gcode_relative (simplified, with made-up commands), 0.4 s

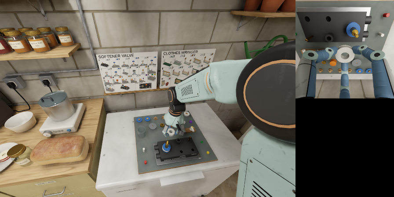R 412 16 168, 1 0 -100, 50 87 0, 36, tips 0 -25 146, 23 13 147, -23 13 147. Base. Camera 56 197 704, 77 -12 -63, -15 -99 0

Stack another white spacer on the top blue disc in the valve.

G91 G1 X-34.2 Y23.1 Z-2.9 A0.0 B0.0 C0.0 S21.8
